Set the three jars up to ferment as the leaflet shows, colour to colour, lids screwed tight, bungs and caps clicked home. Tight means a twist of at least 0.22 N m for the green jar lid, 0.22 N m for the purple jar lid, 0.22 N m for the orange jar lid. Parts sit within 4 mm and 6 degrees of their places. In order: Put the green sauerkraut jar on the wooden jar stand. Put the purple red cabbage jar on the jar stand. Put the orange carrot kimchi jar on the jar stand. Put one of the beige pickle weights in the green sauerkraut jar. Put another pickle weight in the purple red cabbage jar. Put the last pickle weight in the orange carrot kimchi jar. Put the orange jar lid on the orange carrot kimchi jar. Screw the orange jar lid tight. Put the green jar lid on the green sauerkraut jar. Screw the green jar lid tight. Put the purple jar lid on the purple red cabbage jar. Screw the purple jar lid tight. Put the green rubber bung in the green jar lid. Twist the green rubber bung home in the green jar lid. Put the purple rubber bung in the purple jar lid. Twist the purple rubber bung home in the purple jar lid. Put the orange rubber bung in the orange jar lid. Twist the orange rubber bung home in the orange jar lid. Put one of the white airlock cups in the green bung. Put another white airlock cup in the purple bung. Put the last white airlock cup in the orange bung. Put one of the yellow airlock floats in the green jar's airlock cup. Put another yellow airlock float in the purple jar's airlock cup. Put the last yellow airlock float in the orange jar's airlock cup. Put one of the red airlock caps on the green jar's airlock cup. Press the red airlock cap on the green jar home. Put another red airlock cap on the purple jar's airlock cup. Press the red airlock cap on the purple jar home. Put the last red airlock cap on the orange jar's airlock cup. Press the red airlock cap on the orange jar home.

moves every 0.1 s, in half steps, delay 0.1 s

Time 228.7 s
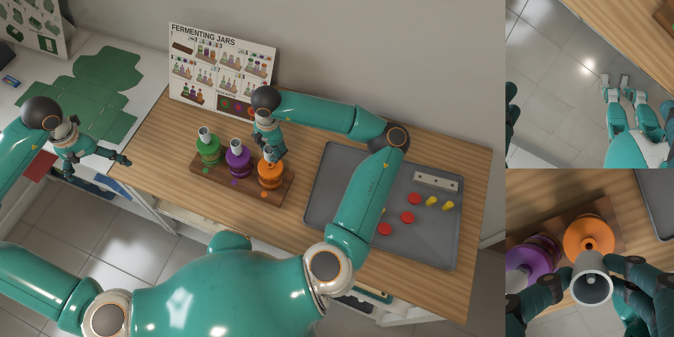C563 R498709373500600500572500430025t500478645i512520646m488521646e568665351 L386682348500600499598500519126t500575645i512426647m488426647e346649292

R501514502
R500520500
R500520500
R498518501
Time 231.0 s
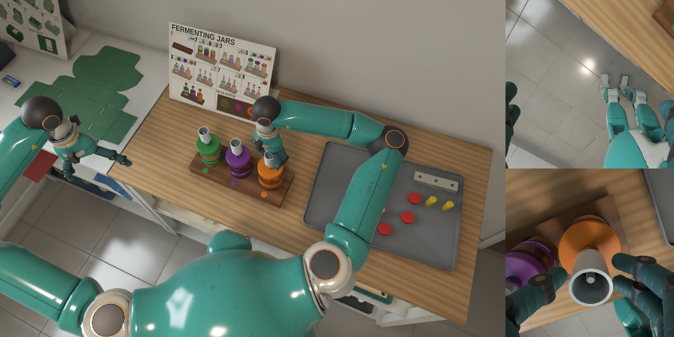C563 R498718373500600500572500430041t500470645i512528646m488528646e569670351 L386682348500600499598500519126t500575645i512426647m488426647e346649292

R500480500
R502460499t500504500i500496500m500496500
R507432497i500497500m500497500
R521418494t500515496i500488497m500488497
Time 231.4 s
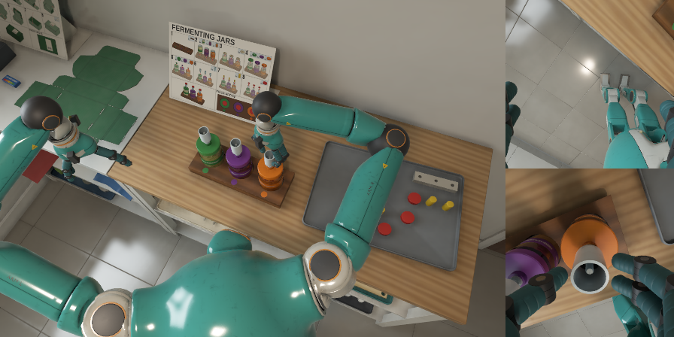C563 R499710373500600500572500430036t500473645i512526646m488526646e568666351 L386682348500600499598500519126t500575645i512426647m488426647e346649292

R551446483t500503500i500497500m500497500
R582490473t500514495i500489497m500489497
R595522468498500501500t500494502i500504502m500504502
R597536468
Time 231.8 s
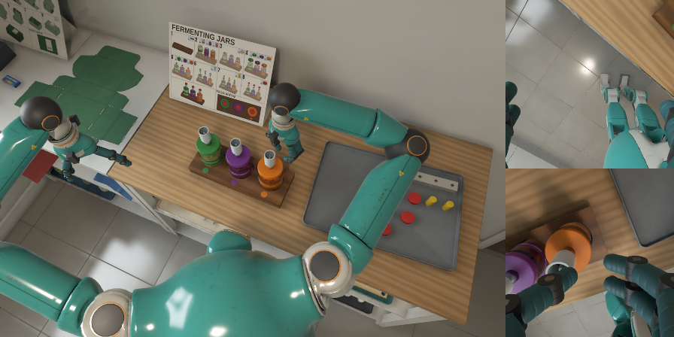C563 R514705368500600500572500430018t500483642i512518645m488518645e581664341 L386682348500600499598500519126t500575645i512426647m488426647e346649292

R595542468
R595542468
R594542466i500501500m500501500
R594542466
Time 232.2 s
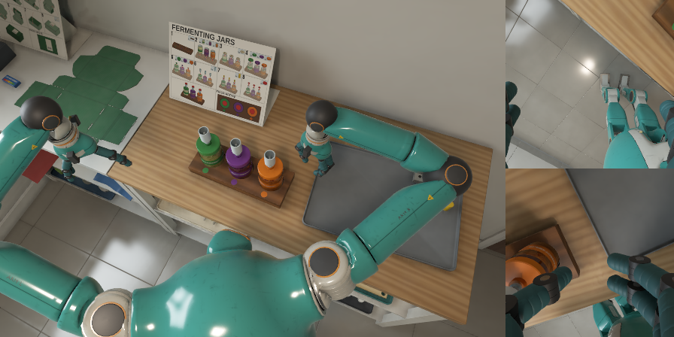C563 R534714361500600500572500430033t500475645i512524647m488524647e597663321 L386682348500600499598500519126t500575645i512426647m488426647e346649292

R593542469
R593542469499500503500
R593542469
R594542466
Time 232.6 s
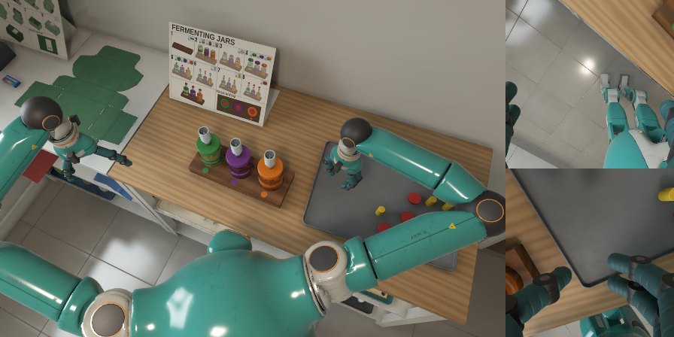C563 R555723354499600500572501430033t500474645i512524647m488524647e603656298 L386682348500600499598500519126t500575645i512426647m488426647e346649292

R594544466e502472416
R593542469
R594542471
R593544469
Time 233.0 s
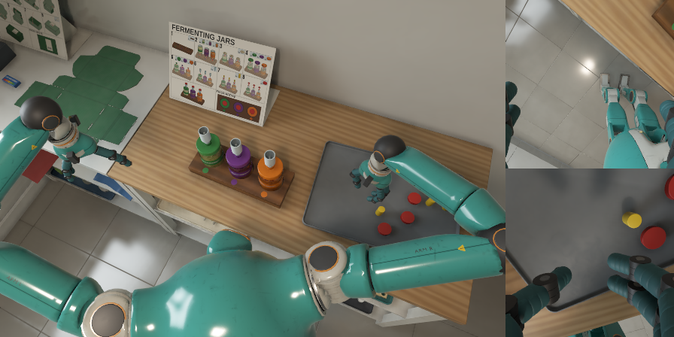C563 R575732347499600500572500430033t500474645i512524647m488524647e603651282 L386682348500600499598500519126t500575645i512426647m488426647e346649292

R577546473
R559548480
R534544489
R515534494
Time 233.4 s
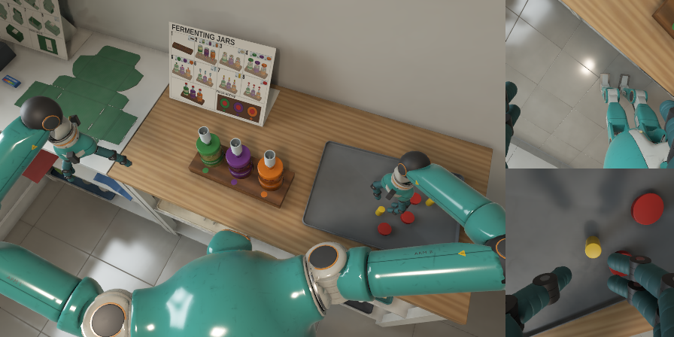C563 R588742342499600500572500430033t500474645i512524647m488524647e602649278 L386682348500600499598500519126t500575645i512426647m488426647e346649292

R504518499
R500506500
hold
hold
R496514501t500502499i500498499m500498499
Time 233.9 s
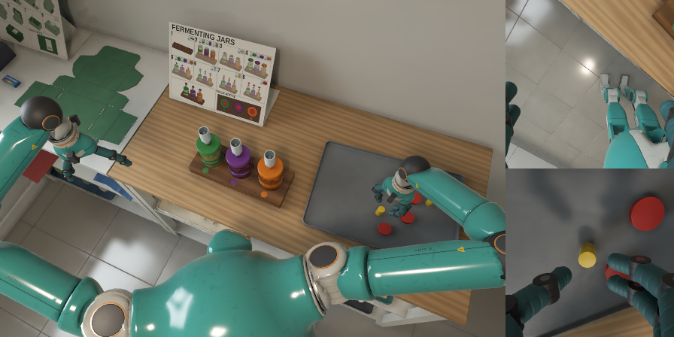C563 R589745342500600500572500430033t500474645i512524647m488524647e602649279 L386682348500600499598500519126t500575645i512426647m488426647e346649292

R495528504t500508498i500493498m500493498
R497536503t500503499i500497499m500497499
R499536503t500509497i500493498m500493498
R498530501t500497501i500502501m500502501
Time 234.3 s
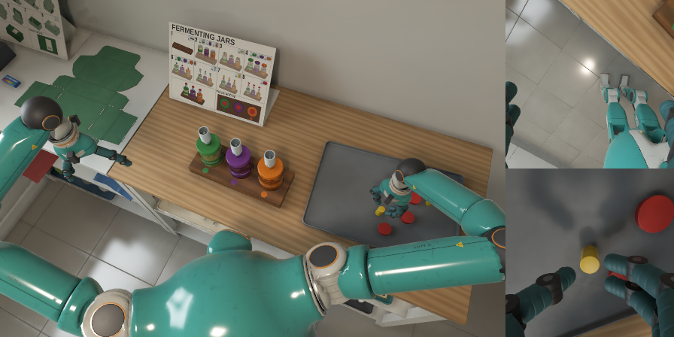C563 R588751343500600500572500431024t500479644i512520645m488520645e603651284 L386682348500600499598500519126t500575645i512426647m488426647e346649292

R499520498m500503501
R499510498
hold
Rt500499501
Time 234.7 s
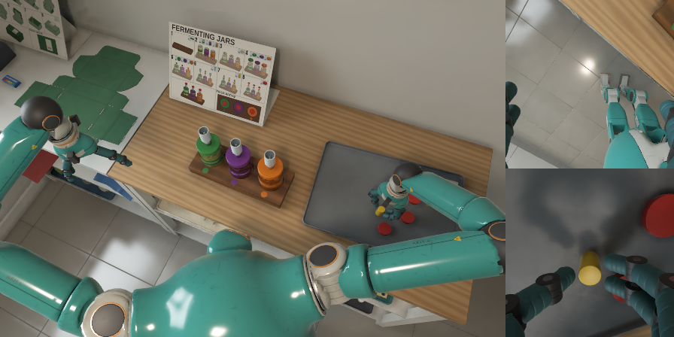C563 R588754343500600500572500431028t500477645i512522646m488522646e603652285 L386682348500600499598500519126t500575645i512426647m488426647e346649292

Rt500503500i500497500m500497500
Rt500504500i500496500m500496500
Rt500505500i500496500
Rt500504500i500496500m500496500
Rt500504500i500496500m500496500
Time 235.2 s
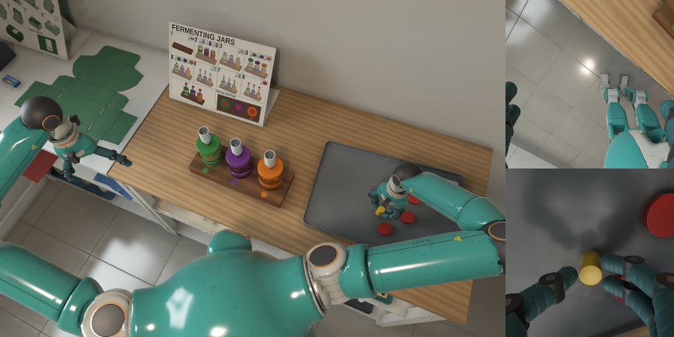C563 R588754343500600500572500431020t500481645i512518646m488518646e603652285 L386682348500600499598500519126t500575645i512426647m488426647e346649292

Rt500503500m500496500
Rt500508497i500494498m500495498
Rt500519491i500486494m500486494
Rt500527485i500479490m500479490
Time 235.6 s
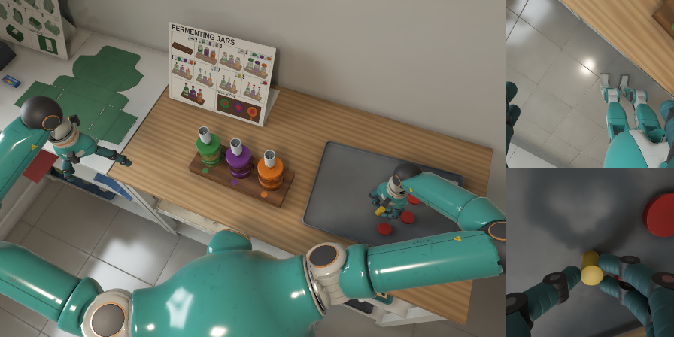C563 R588754343500600500572500431012t500485644i512514646m488515646e603652285 L386682348500600499598500519126t500575645i512426647m488426647e346649292

Rt500524488i500481492m500481492
Rt500522489
Rt500520489
Rt500519490i500483492
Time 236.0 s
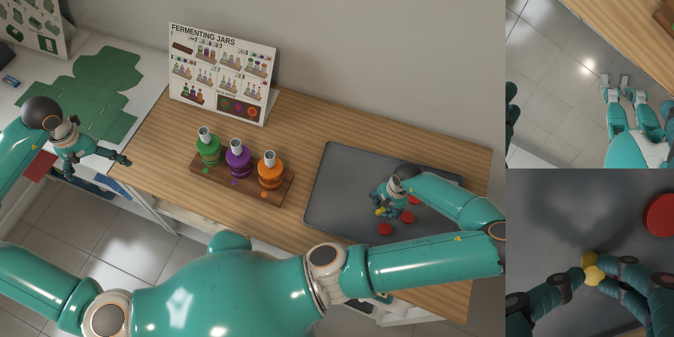C563 R588754343500600500572500431010t500488643i512514645m488515645e603652285 L386682348500600499598500519126t500575645i512426647m488426647e346649292

R500498500500502500500t500518491i500484493m500483493
R500480500
R499458503t500517492m500484493
R491430505502504499500e495490465
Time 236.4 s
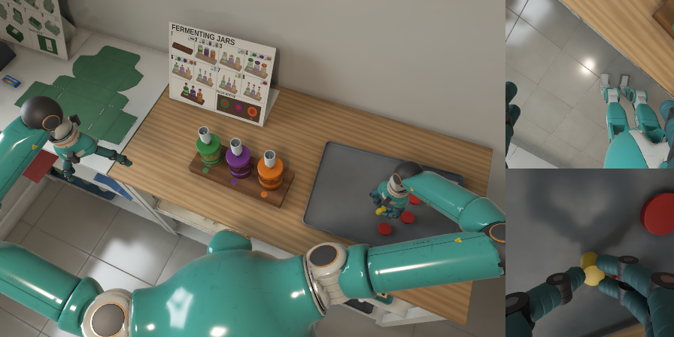C563 R588750343500600500571500430010t500488643i512514645m488514645e603650283 L386682348500600499598500519126t500575645i512426647m488426647e346649292

R481412512500506500500i500485494m500484494
R464410522500506500500
R444418534500506500500t500516493m500485494
R427438545500508500500
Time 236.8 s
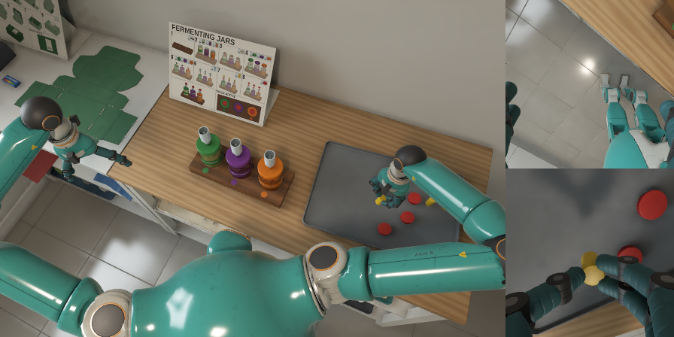C563 R580731347500600501568500427010t500487644i512513646m488514646e602650280 L386682348500600499598500519126t500575645i512426647m488426647e346649292

R419454550498508501500t500515493i500486494m500486494
R413464552498508501500t500514494i500487495
R409468554500508500500i500488495m500487495
R409472554500506500500t500514494
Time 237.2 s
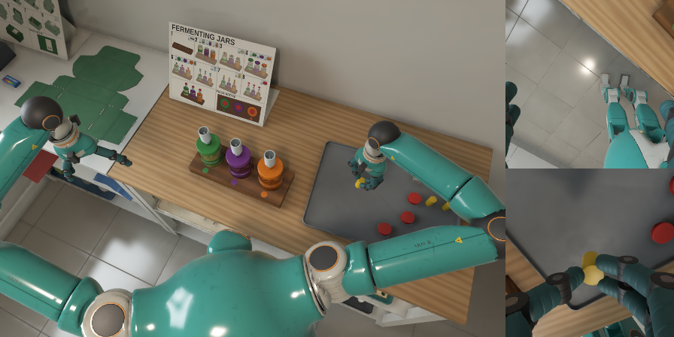C563 R562723358500600500563500422011t500486644i512513646m488514646e604656297 L386682348500600499598500519126t500575645i512426647m488426647e346649292

R409472554500506500500t500514494i500489495m500488495
R409472554500508500500t500513494m500489495
R406472551500508500500i500490496m500489496e457526606
R405472549502506499500t500512495e447520602
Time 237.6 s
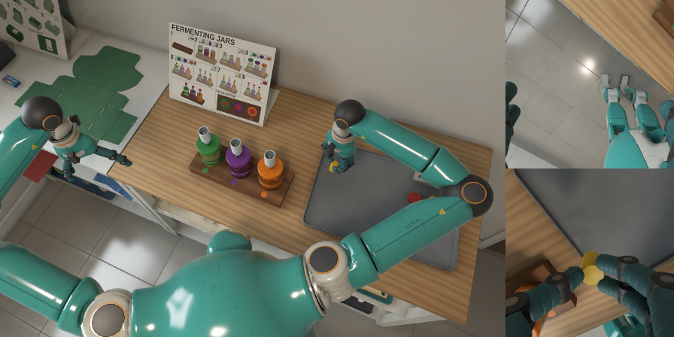C563 R542717370500600500559500419011t500486644i512514646m488514646e597664320 L386682348500600499598500519126t500575645i512426647m488426647e346649292

R404470547502506499500e438516596
R405470543500508500500
R403468539500508500500
R403474537500508500500
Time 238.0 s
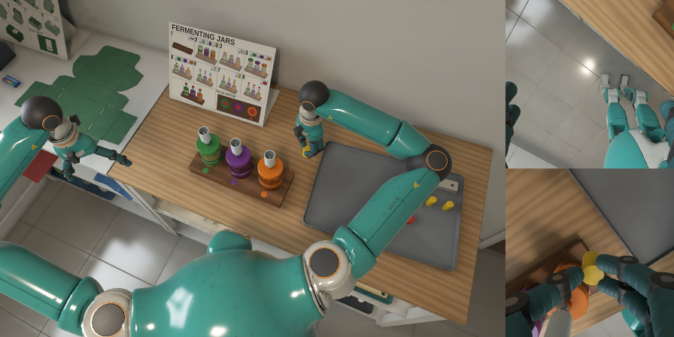C563 R521710379500600500554500416011t500486644i512514646m488514646e583667340 L386682348500600499598500519126t500575645i512426647m488426647e346649292

R400472536502508499500
R399472532502506499500
R400472529500506500500e409468543
R399472528501508502500e408462533
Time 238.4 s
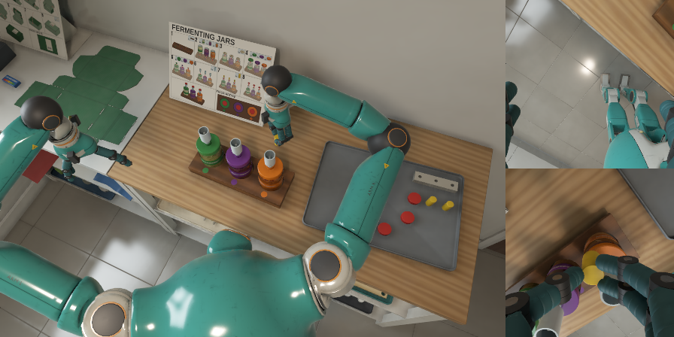C563 R500705386500600499550499413011t500486644i512513646m488514646e563664353 L386682348500600499598500519126t500575645i512426647m488426647e346649292

R397468526503508501500
R398472524502506499500e398470524
R398472524502506499500e396464514
R397470522503508501500e393470506
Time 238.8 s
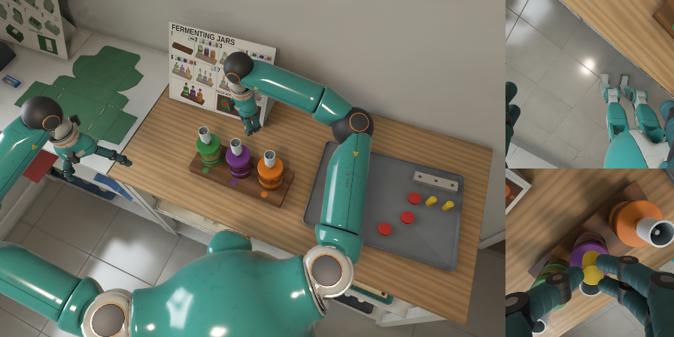C563 R478698392501600500545499411011t500486644i512513646m488515646e541657358 L386682348500600499598500519126t500575645i512426647m488426647e346649292

R396468520503508501500e387478500
R397472522501508502500
R400478523501508502500
R415498519502506499500
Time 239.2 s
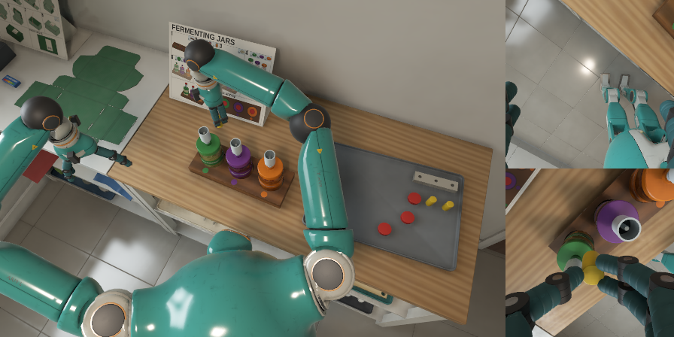C563 R456692397500600499540500408011t500486644i512513646m488515646e515653357 L386682348500600499598500519126t500575645i512426647m488426647e346649292

R438522513502506499500
R469534508t500511496i500491497m500490496
R491532504
R501520502t500511495
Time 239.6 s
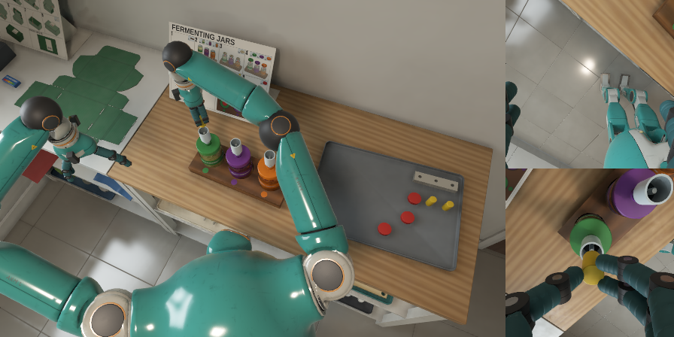C563 R447698399500600500537500407011t500486645i512513646m488515646e505656355 L386682348500600499598500519126t500575645i512426647m488426647e346649292

Ri500492497
hold
Rt500510496m500491497
R499502498
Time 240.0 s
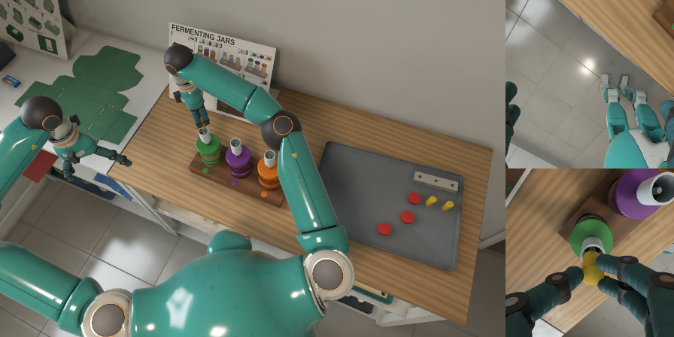C563 R447699399500600500537500407011t500486645i512513646m488515646e506657356 L386682348500600499598500519126t500575645i512426647m488426647e346649292

R497512497
R492522497
R495530498
R497534499
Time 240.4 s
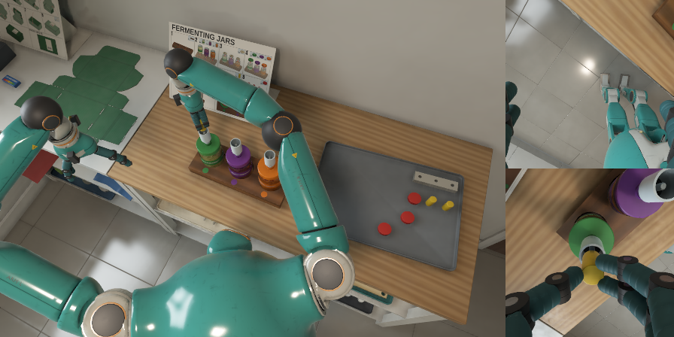C563 R446703398500600500537500407011t500486645i512513646m488515646e506659356 L386682348500600499598500519126t500575645i512426647m488426647e346649292

R500534500
R500530500
R500522500
R500516500
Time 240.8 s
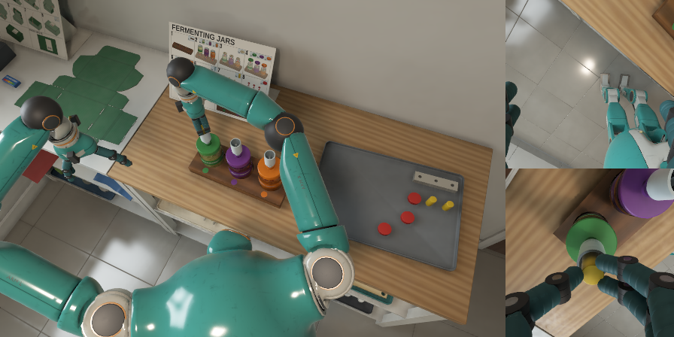C563 R446709398500600500537500407011t500486645i512513646m488515646e508662358 L386682348500600499598500519126t500575645i512426647m488426647e346649292

R500508500
Rt500507497i500495498m500493497
Rt500502499i500498499m500498499
Rt500499500i500501500m500501500
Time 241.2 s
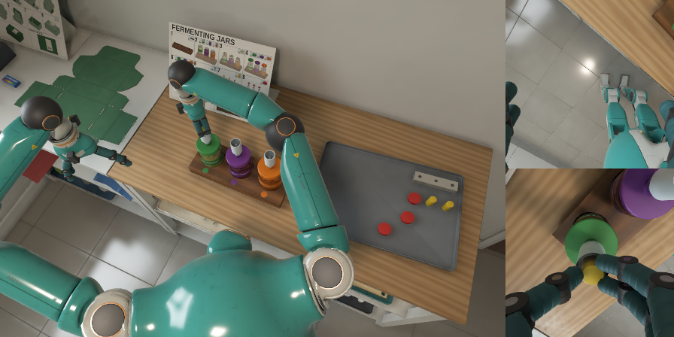C563 R446710398500600500537500407012t500485645i512514646m488515646e508662358 L386682348500600499598500519126t500575645i512426647m488426647e346649292

Rt500498500i500502500m500502500
Rt500497500i500503500m500503500
Rt500497500i500503500m500503500
Ri500503500m500503500
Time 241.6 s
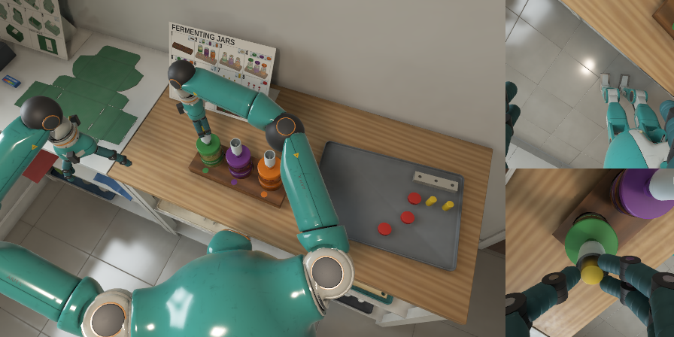C563 R446710398500600500537500407018t500482645i512516646m488518646e508662358 L386682348500600499598500519126t500575645i512426647m488426647e346649292

Rt500498500i500503500
Rt500498500
Ri500502500
hold
Rm500501501
Rt500499501
Rt500495501i500505501m500505501
R500492500500496500500t500486501i500514501m500513500
R500482500500492500500t500479500i500521501m500521500
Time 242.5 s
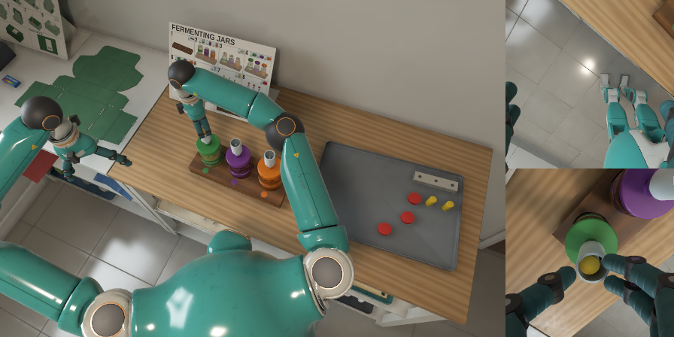C563 R446710398500600500538500407028t500477646i512522646m488522647e508662358 L386682348500600499598500519126t500575645i512426647m488426647e346649292

R500476500500484500500t500474500i500526500m500526500
R501478497500478500500t500477499i500523499m500523499
R502492495500478500500i500516499
R503506497500480500500m500508499
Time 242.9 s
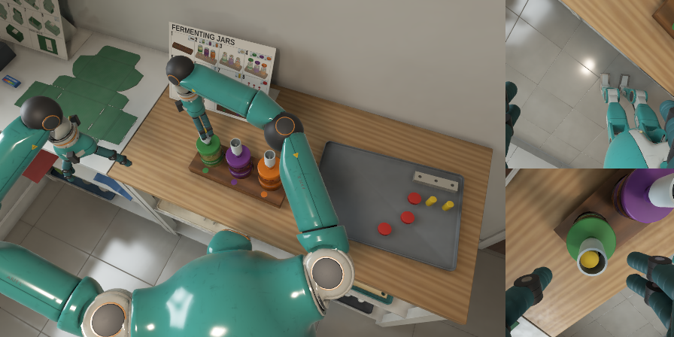C563 R446706398500600500549500413082t500450646i512549647m488549647e508660357 L386682348500600499598500519126t500575645i512426647m488426647e346649292

hold
R502504499500496500500t500499500
hold
hold
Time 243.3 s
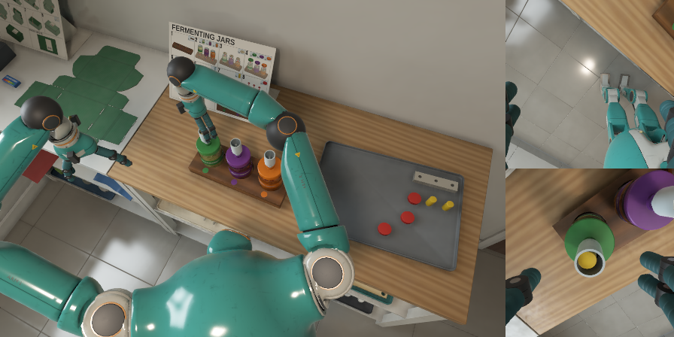C563 R447707397500600500555500417092t500445645i512554646m488554646e509661358 L386682348500600499598500519126t500575645i512426647m488426647e346649292

R500516500
R500532500
R502548499
R500554500
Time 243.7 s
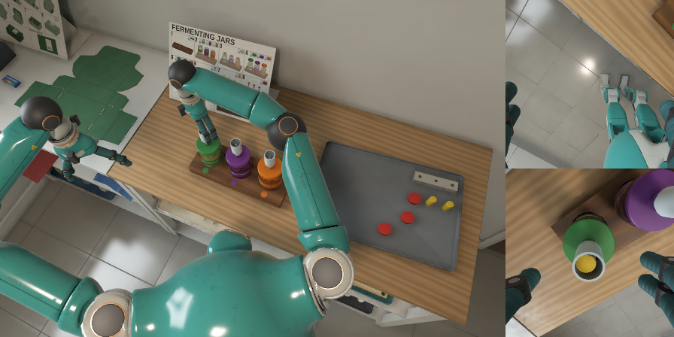C563 R447711397500600500555500417092t500445645i512554646m488554646e510664359 L386682348500600499598500519126t500575645i512426647m488426647e346649292

R500560500
R500560500
R500560500
R500556500
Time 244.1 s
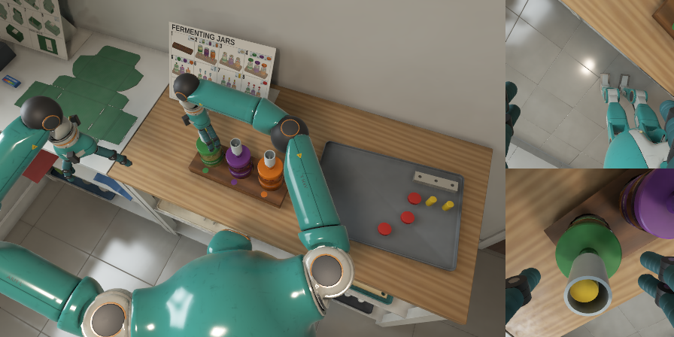C563 R447724397500600500555500417092t500445645i512554646m488554646e511670360 L386682348500600499598500519126t500575645i512426647m488426647e346649292

R500544500
R500530500
R499516498
hold
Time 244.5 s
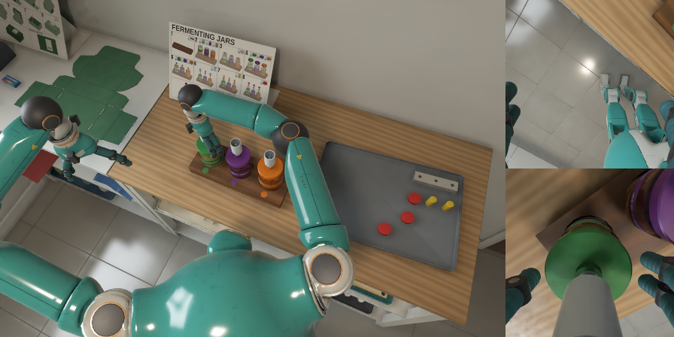C563 R447732397500600501555500417092t500445645i512554646m488554646e512674361 L386682348500600499598500519126t500575645i512426647m488426647e346649292

hold
Rt500505500i500495500m500495500
Rt500513500i500488500m500487500
Ri500488500
Rt500502500i500495500m500494500
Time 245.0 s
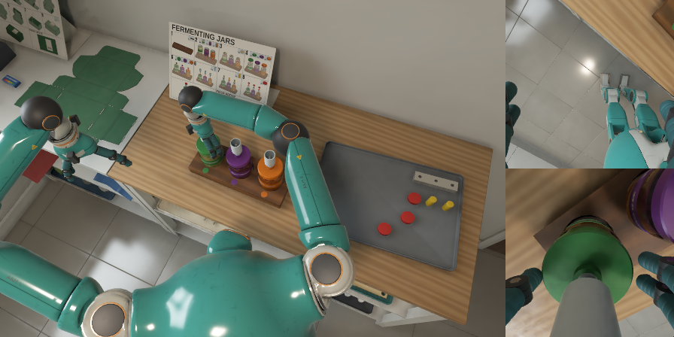C563 R447733397500600501555501417079t500451645i512547646m488547646e512674361 L386682348500600499598500519126t500575645i512426647m488426647e346649292

Rt500495500m500499500
R502500499t500511500i500490500m500489500
Rt500528497i500478498m500479498
Rt500539492i500470494m500470494
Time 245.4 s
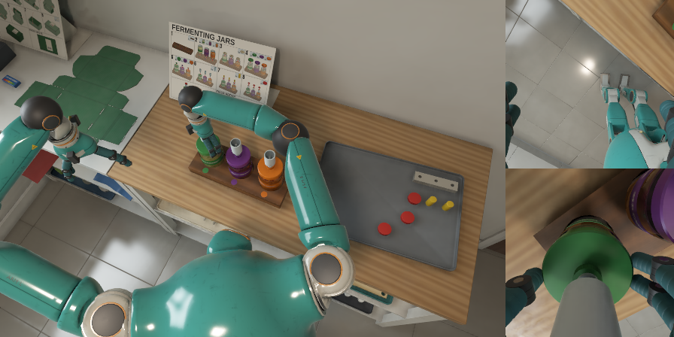C563 R447733397500600501555500417075t500450646i512543647m488543647e512674361 L386682348500600499598500519126t500575645i512426647m488426647e346649292

hold
R500500500t500540490i500468493m500467493
hold
hold
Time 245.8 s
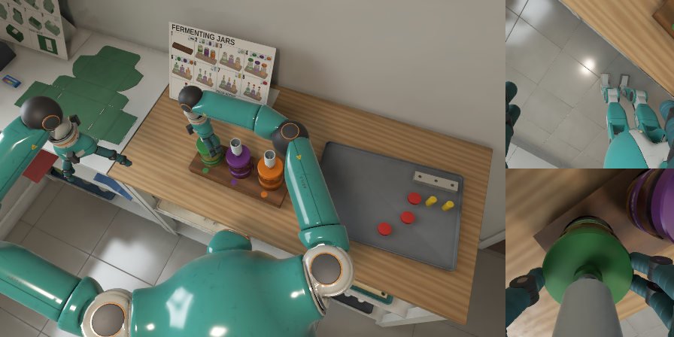C563 R447733397500600500555500417073t500452645i512542646m488542646e512674361 L386682348500600499598500519126t500575645i512426647m488426647e346649292

R500494500
R500490500
R499490498
R500488496
R501490491
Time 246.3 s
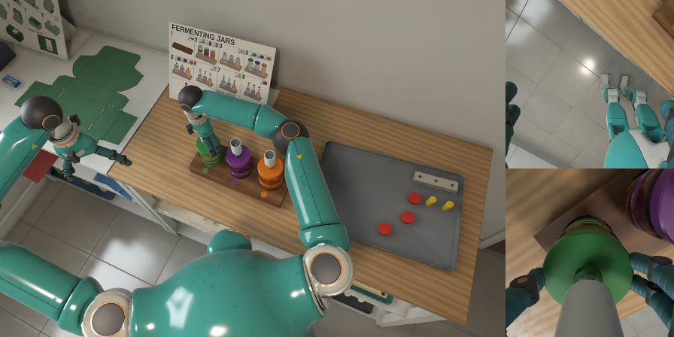C563 R447732397500600500555500417072t500453645i512542647m488542647e512674361 L386682348500600499598500519126t500575645i512426647m488426647e346649292

R501494491
R500498496
R501496497498500501500
R501498497
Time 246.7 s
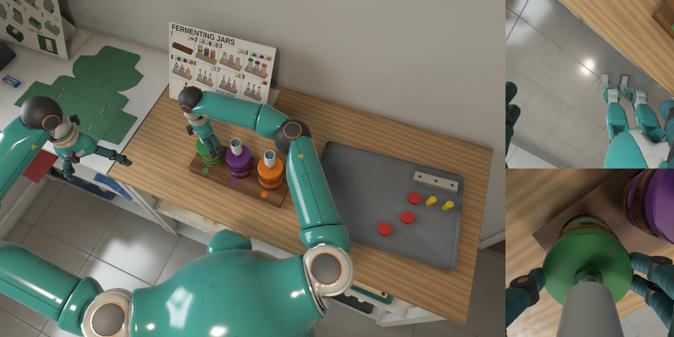C563 R447732396500600501555501417072t500453645i512542647m488542647e513674361 L386682348500600499598500519126t500575645i512426647m488426647e346649292

R501502497
R499504498
R500504500
hold
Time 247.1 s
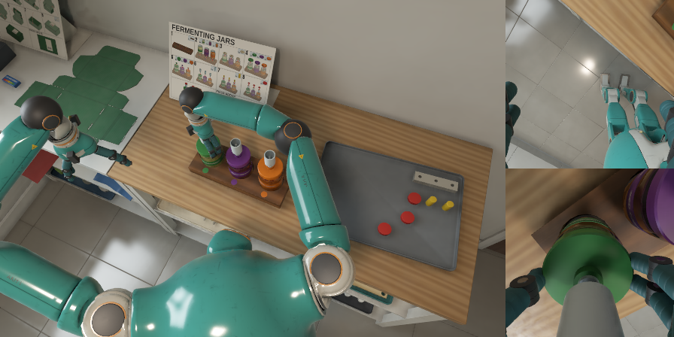C563 R447733396499600501555501417072t500453645i512542646m488542647e513674361 L386682348500600499598500519126t500575645i512426647m488426647e346649292

hold
hold
R500494500500500500500
hold
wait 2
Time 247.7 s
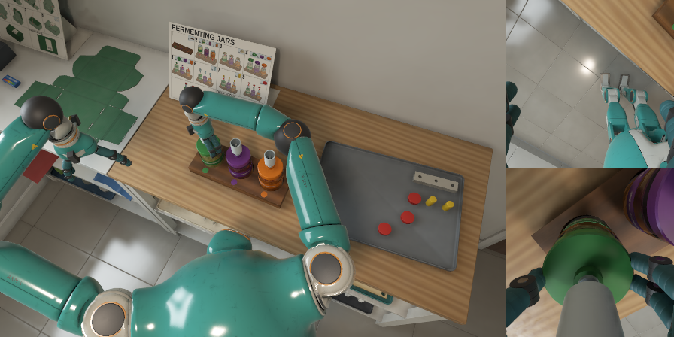C563 R447733396500600500555500417072t500453645i512542647m488543647e513674361 L386682348500600499598500519126t500575645i512426647m488426647e346649292

R499500498t500533494i500473495m500471494
Rt500514499i500488499m500488499
Rt500499500i500501500m500501500
Rt500498500i500502500m500502500
Rt500498500i500503500m500503500
Rt500498500i500504500m500504500
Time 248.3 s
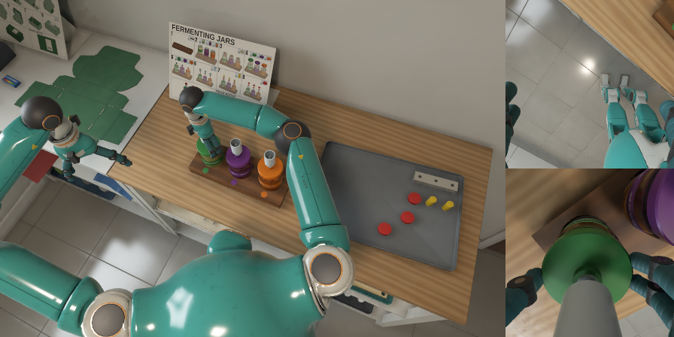C563 R447733396500600500555500417078t500449645i512544647m488544647e513674361 L386682348500600499598500519126t500575645i512426647m488426647e346649292

Rt500495500i500509500m500508500
hold
hold
Rt500501501i500502500
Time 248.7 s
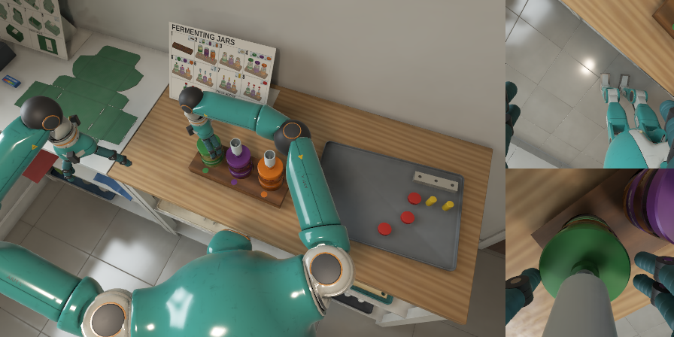C563 R447733396500600500555500417090t500445645i512551647m488551647e513674361 L386682348500600499598500519126t500575645i512426647m488426647e346649292

hold
hold
Rt500501500
R500486500
R500466500499500498500
